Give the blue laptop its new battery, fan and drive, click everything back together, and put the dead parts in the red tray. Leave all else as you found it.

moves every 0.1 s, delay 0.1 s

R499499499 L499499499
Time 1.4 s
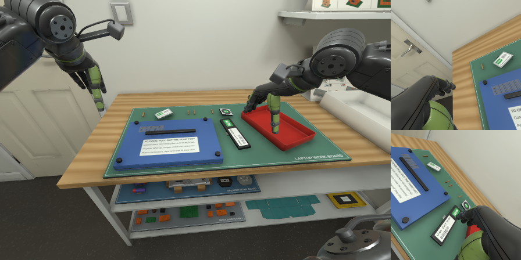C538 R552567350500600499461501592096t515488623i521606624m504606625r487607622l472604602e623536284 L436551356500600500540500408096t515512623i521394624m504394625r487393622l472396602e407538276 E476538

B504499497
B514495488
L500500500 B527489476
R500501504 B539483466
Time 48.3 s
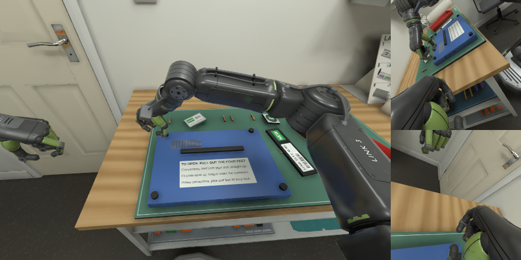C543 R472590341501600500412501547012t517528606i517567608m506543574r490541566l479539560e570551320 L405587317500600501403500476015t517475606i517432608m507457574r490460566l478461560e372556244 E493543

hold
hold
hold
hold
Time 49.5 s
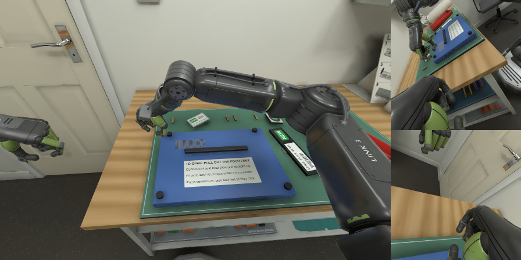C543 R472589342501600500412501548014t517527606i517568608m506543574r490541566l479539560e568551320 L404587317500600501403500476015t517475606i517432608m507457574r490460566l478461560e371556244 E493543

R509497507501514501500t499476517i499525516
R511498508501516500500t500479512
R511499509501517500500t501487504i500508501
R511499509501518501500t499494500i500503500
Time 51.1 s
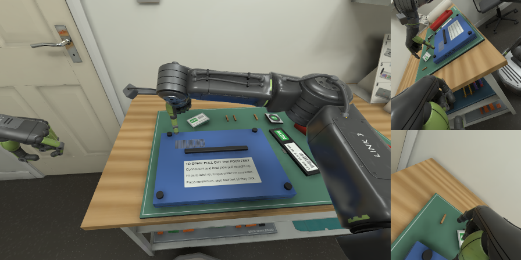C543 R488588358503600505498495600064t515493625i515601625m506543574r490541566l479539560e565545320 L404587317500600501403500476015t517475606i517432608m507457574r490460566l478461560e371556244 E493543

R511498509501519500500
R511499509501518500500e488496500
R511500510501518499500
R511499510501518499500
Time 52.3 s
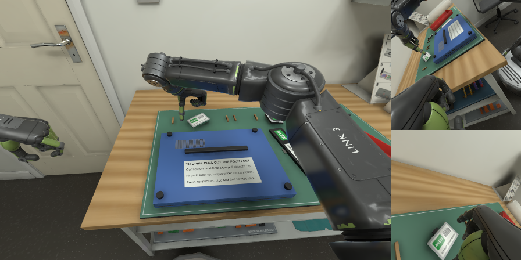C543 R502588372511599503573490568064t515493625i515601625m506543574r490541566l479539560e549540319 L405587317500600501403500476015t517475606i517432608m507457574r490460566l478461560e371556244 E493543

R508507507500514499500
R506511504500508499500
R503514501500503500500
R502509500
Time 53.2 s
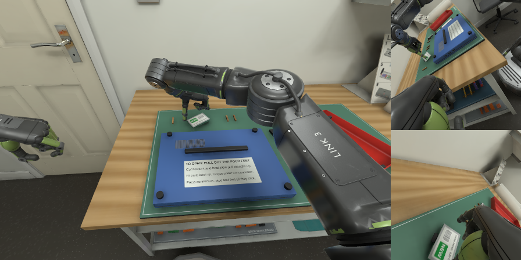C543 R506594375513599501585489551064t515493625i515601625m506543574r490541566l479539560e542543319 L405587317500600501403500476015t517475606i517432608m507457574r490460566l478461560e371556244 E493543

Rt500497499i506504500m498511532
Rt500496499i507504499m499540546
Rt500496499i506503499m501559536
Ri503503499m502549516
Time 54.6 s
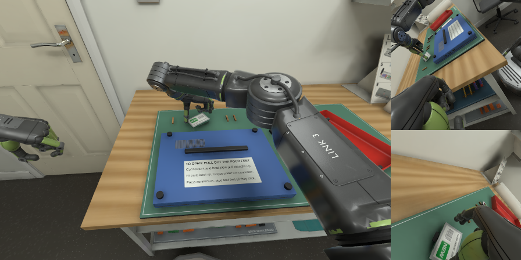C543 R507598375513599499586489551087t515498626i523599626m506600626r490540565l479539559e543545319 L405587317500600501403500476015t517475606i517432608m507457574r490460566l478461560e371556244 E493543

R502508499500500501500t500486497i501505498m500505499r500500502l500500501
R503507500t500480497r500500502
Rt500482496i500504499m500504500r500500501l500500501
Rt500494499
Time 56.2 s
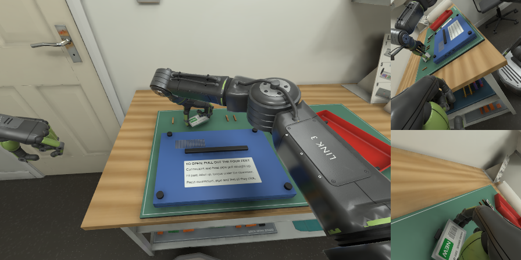C543 R507602375512599499586490551076t515498624i523590626m506589626r490540566l479539560e544547320 L405587317500600501403500476015t517475606i517432608m507457574r490460566l478461560e371556244 E493543

Rt500503501i500501500m500499500
Rt500509501i500499500m500497500r500500499l500500499
Rt501515501i500496500m500494500r500500497l501500497
Rt501518501i500493500m500492499
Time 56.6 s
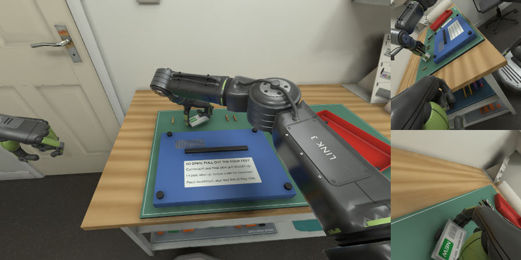C543 R507602375512599499586490551075t515499624i523589626m506589625r490540565l479539559e544547320 L405587317500600501403500476015t517475606i517432608m507457574r490460566l478461560e371556244 E493543

Rr500500497l501501497
Rr500500497l501500497
Rl500500498
Rr500500497l500500498
hold
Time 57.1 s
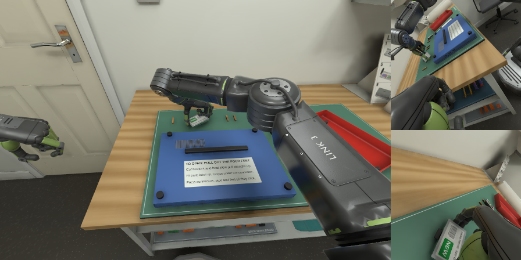C543 R507602375512599498586491551073t515500625i524589625m507589625r490540560l479539554e544547320 L405587317500600501403500476015t517475606i517432608m507457574r490460566l478461560e371556244 E493543

Rr500501497l500501498
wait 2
Ri499493500r500501498l500501499
hold
R501498499
R501493499r499501499l500501499
R501485499
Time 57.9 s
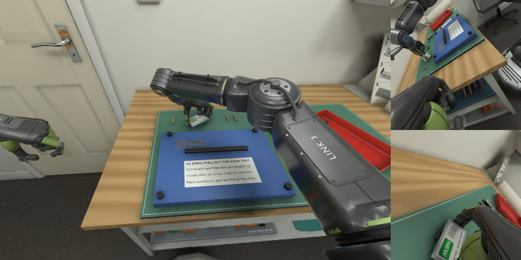C543 R507602375512599498586491551073t515500625i523589625m507589625r490542556l478541552e544547320 L405587317500600501403500476015t517475606i517432608m507457574r490460566l478461560e371556244 E493543

R501478499
R501473499e497483497
R501474499
R500480498
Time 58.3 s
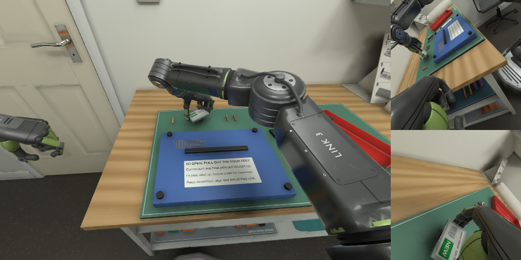C543 R507594375512599499586490551073t515500625i523589625m507589625r490542556l478542551e544542319 L405587317500600501403500476015t517475606i517432608m507457574r490460566l478461560e371556243 E493543

R501488499
hold
hold
hold
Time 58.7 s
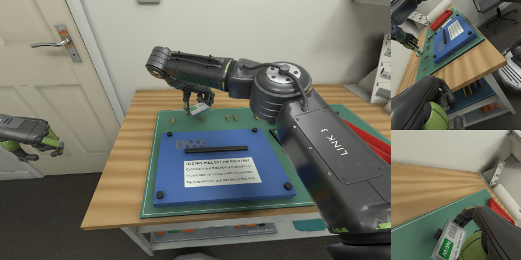C543 R507588375512599499586490551073t515500625i523589625m507589625r490542556l478542551e543539318 L405587317500600501403500476015t517475606i517432608m507457574r490460566l478461560e371556244 E493543

B500496500
B499484500
B498469500
B497456499
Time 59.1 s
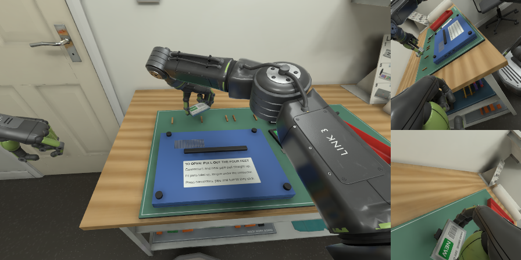C543 R508588375513599499586490551073t515500625i523589625m507589625r490542556l478542551e545539318 L405588317501600501403501476015t517475606i517432608m507457574r490460566l478461560e373556244 E493543

B496448499
B496443499
Rt500515500i500493500r500501500 B496444499
B497449499
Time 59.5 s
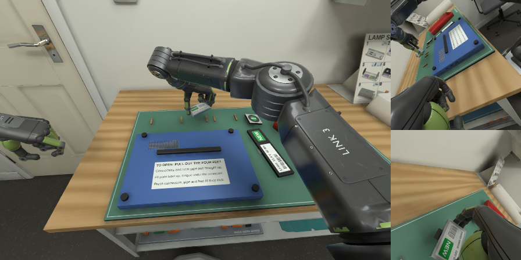C543 R508588375512599499586491550073t515500625i523589625m507589625r490542556l478542551e544539318 L405587317500600501403500476016t517475606i517432608m507457574r490460566l478461560e371556244 E493543

B498458500
B498471500
B499487500
R497498498
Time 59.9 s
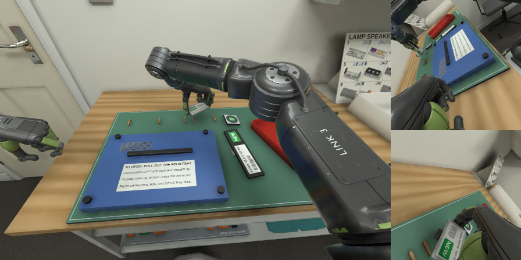C543 R507588375512599499586491551073t515500624i524588625m507589625r490543556l478542551e541539318 L404587317499600501403500476016t517475606i517432608m507457574r490460566l478461560e369556243 E493543

hold
hold
R504499499500500500500
hold
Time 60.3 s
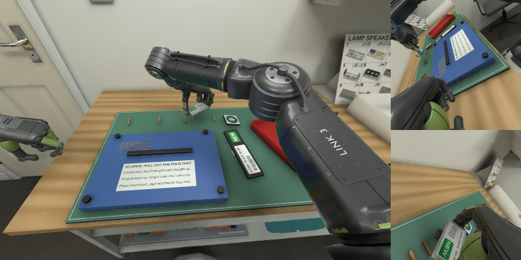C543 R507588375512599499586490551073t515500624i524588625m507588625r490543556l478542551e544539318 L404588317500600501403500476016t517475606i517432608m507457574r490460566l478461560e372556243 E493543

hold
hold
hold
hold
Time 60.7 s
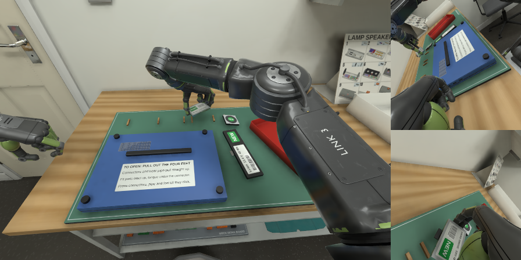C543 R507588375512599499586490551073t515500624i524588625m507588625r490543556l478542551e543539318 L404587317500600501403500476016t517475606i517432608m507457574r490460566l478461560e371556244 E493543

R510499500
R520499502500499501500
R531499505500499502500
R541500506501499503500
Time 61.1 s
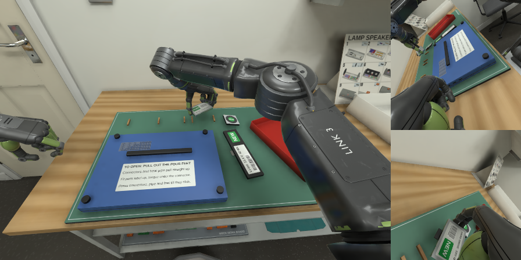C543 R511588375512599499585490551073t515500624i524588625m507588625r490543556l478542551e548539319 L405587317500600501403500476016t517475606i517432608m507457574r490460566l478461560e371556244 E493543

R549500507501499503500e546492499
R554500508500498504500e548486494
R555500508500498504500
R555500508500499503500
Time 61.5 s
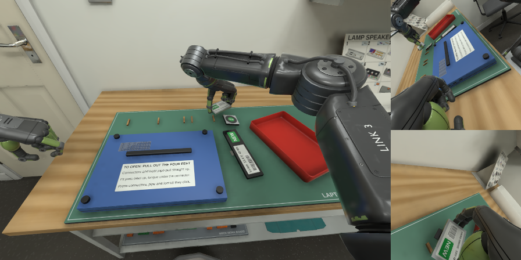C543 R531589379507600500585494553073t515500624i524588625m507588625r490543556l478542551e568536318 L404587317500600501403500476016t517475606i517432608m507457574r490460566l478461560e371556243 E493543

R555500508501499503500
R555501509501498503500e541503487
R555502509501498503500e538503485
R551506508500499503500e533508486
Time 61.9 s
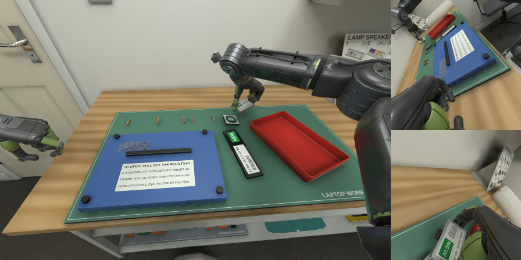C543 R555590383503600500584498555073t515500624i524588625m507589625r490543556l478542551e587537313 L404587317500600501403500476016t517475606i517432608m507457574r490460566l478461560e370556243 E493543

R532520504500499502500
R512532501
R501529500
R499519500
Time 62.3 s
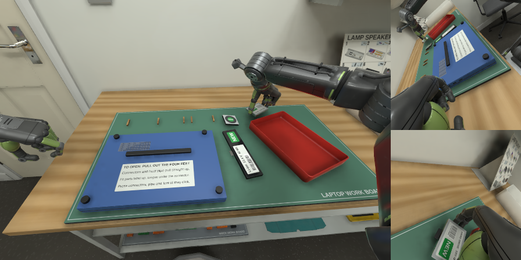C543 R569598385499600500583500556073t515500624i524589625m507589625r490543556l478542551e596542310 L404587317500600501403500476016t517475606i517432608m507457574r490460566l478461560e370556243 E493543

R500508499
hold
hold
hold
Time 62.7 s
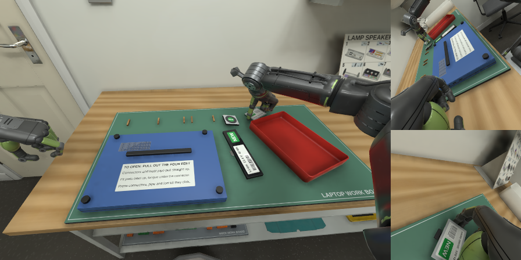C543 R569603385500600501583500556073t515500624i524588625m507588625r490543556l478542551e597545310 L404587317500600501403500476016t517475606i517432608m507457574r490460566l478461560e370556244 E493543

Rt500508500i500497500m500496500 L506499501500496500500
Rt500501500i500500501m500500501 L513499502499491499500
Rt500498500i500502500m500502500 L520499504498485499500
Rt500496500i500504500m500505500 L526499506498479498500
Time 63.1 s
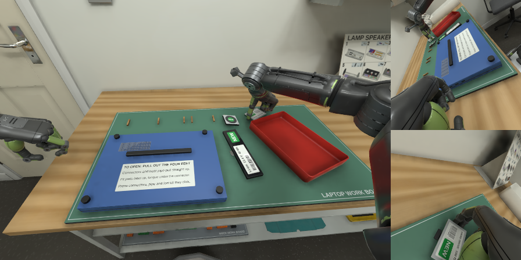C543 R569603385500600501583499556075t515499624i524589626m507589625r490543556l478542551e597545310 L408587318501600500406501467016t517475606i517432608m507457574r490460566l478461560e370556243 E493543

R501494499t500493500i500510499m500511500r500499502l500499501 L532499507498474497500
R501485499i500509500m500513500r500497503l500500503 L536499507498471497500
R500473499t500499500m500508500r500498506l500499503 L538499507498470497500
R497466496500499501500i500501500m500501500r500499504l501498506 L538499507498470496500
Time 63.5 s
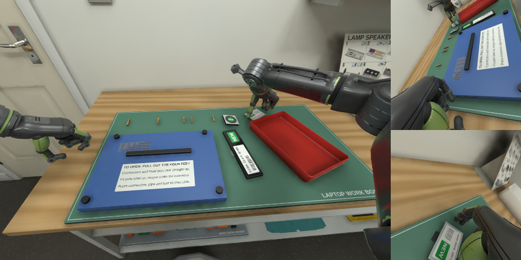C543 R569599385500600500583500556093t515492624i524599625m507600625r490541558l478541553e597543310 L422588321505600497426502433016t517475606i517432608m507457574r490460566l478461560e370556242 E493543

R483471486501493501500e504485494 L538499507499470496500
R470482475502487500500t500501500r500500502l500500503e508488492 L537500507499470496500
R464492469503484500500r500500502l500500502e509494493 L537500507500470495500
R461498468503483501500r500500502e507497495 L536499507500470495500
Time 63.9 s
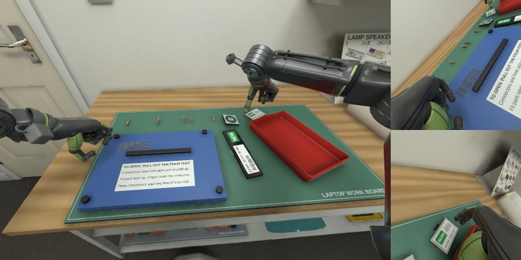C543 R562589380499600502576499565091t515494624i524599625m507600625r490540562l478540558e598538308 L436588324510599499458503410016t517475606i517432608m507457574r490460566l478461560e371556248 E493543

R460500468502483502500r500500502e502498498 L532500506500473496500
R461499469501483502500r500500502e500497499 L527499506501477497500
R461499468501483502500r500500502 L520499504501483498500
R460500467502483502500 L513499501500489499500
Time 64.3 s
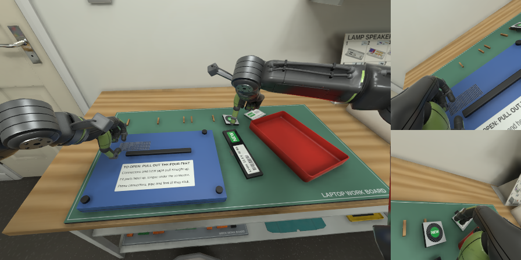C543 R542589365496600505555498584090t515494624i524599625m507600625r490540565l478539559e600536306 L452588328516598506499506400016t517475606i517432608m507457574r490460566l478461560e376556263 E493543

R460500468502483502500 L506499500500495499500
R460500469501483503500e490497505
R460500469501483503500e488497506
R461499468502483502500e486497507
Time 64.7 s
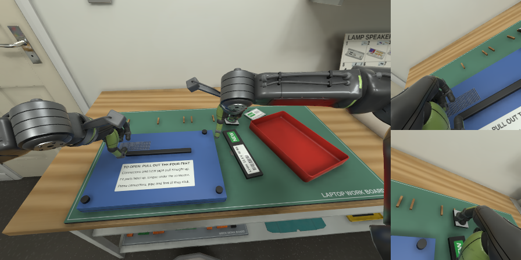C543 R526589353491599506534497594090t515494624i524599625m507600625r490540566l478539559e597536308 L454588329517598507506506400016t517475606i517432608m507457574r490460566l478461560e379556268 E493543

R461499468501483502500e484498508
R462500469501483503500e483499508
R466500473501484503500e483499507 L501499499
R471499477500487502500
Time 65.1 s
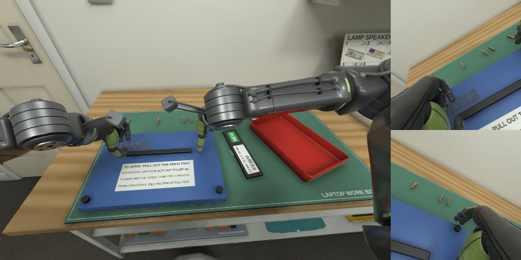C543 R506589338486599506506495600090t515494624i524599625m507600625r490540566l478539559e590535311 L454588329517598507506506400016t517475606i517432608m507457574r490460566l478461560e379556268 E493543

R479499483500491502500
R487500488500494501500
R494499494500497501500
hold
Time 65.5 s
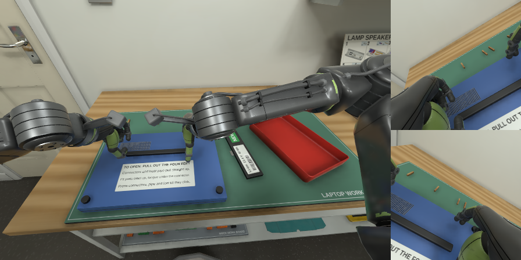C543 R498590331483599504493495600090t515494624i524599625m507600625r490540566l478539559e584535314 L454588329517598507506506400016t517475606i517432608m507457574r490460566l478461560e379556268 E493543

hold
hold
Rm499499500
Rt500498500i497502500m499485498
Rt500496500i494504500m498462486
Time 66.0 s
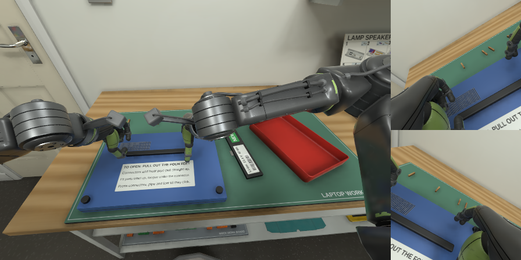C543 R497589331483598504493495600090t515494624i524599625m507600625r490540566l478539559e584535314 L454588329517598507506506400016t517475606i517432608m507457574r490460566l478461560e379556268 E493543

Rt501495499i493505498m499450464
Rt500496499i494504499m501464457
Rm501483470
hold
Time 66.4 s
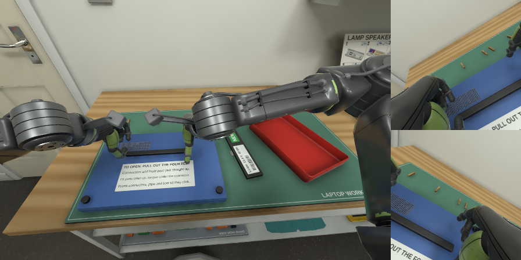C543 R497589331483598504493495600072t515489623i516604624m505548591r490540566l478539559e584535314 L454588329517598507506506400016t517475606i517432608m507457574r490460566l478461560e379556268 E493543

Rm500498493
Rm500500495
hold
R501501499t500508501i500486502 L501501499
